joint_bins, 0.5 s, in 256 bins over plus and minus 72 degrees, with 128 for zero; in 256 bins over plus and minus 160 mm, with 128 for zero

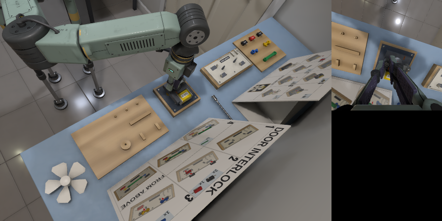R joints 3 104 -81 75 -79 102 -134, 701 347 87, 0 0 -100, -49 87 0, 12. Torso joints 591. Camera 979 96 642, -32 31 -90, 42 89 16

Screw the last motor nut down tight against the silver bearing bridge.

128 128 128 128 128 128 127 1 128
